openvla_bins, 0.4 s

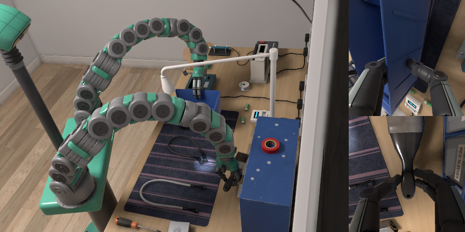R 231 270 1526, 17 74 65, 88 18 -44, 21, tips 0 -17 145, 12 20 146, -12 22 147. L 124 -106 1883, -1 99 14, 29 -13 95, 0, tips 0 6 143, 12 -9 146, -12 -9 146. Camera 1304, -16 -74 -66

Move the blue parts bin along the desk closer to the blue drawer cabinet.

122 74 97 112 112 81 11 128 133 124 128 123 125 128 123 125 110 160 84 119 89 94 0 128 128 128 128 128 128 128 128 128
